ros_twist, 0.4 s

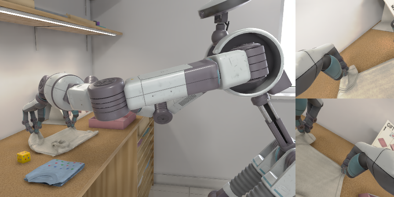R 906 -150 45, 6 -2 -100, 98 -19 7, 0, tips 20 46 153, 28 61 154, 5 59 154. L 991 48 69, 7 -2 -100, -98 20 -7, 0, tips 16 -44 152, 28 -57 153, 6 -61 154. Base. Camera 281 1144 428, 15 -97 -17, -99 -15 0

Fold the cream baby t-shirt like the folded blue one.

right_twist: {linear: {x: -0.017, y: 0.005, z: 0.015}, angular: {x: 0.00, y: -0.05, z: 0.00}}
right_gripper: {position: 0.000}
right_thumb: {thumb_x: 0.000, thumb_y: 0.000, thumb_z: 0.000}
right_index: {index_x: 0.000, index_y: 0.000, index_z: 0.000}
right_middle: {middle_x: 0.000, middle_y: 0.000, middle_z: 0.000}
left_twist: {linear: {x: -0.034, y: 0.008, z: 0.033}, angular: {x: -0.01, y: -0.07, z: -0.22}}
left_gripper: {position: 0.000}
left_thumb: {thumb_x: 0.000, thumb_y: 0.000, thumb_z: 0.000}
left_index: {index_x: 0.000, index_y: 0.000, index_z: 0.000}
left_middle: {middle_x: 0.000, middle_y: 0.000, middle_z: 0.000}
cmd_vel: {linear: {x: 0.000, y: 0.000}, angular: {z: 0.000}}
